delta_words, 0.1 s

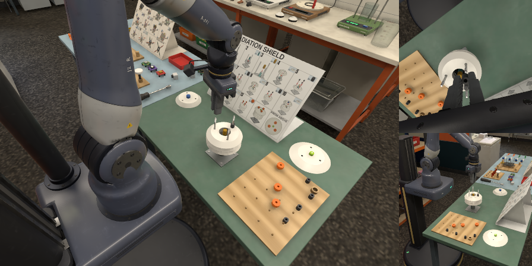R 60 434 522, -1 100 -1, -42 1 91, 13. Base. Camera 644, 1 72 69, 100 -2 0

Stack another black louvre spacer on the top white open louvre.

R down 3 tipaway 0 close 5 B500500500
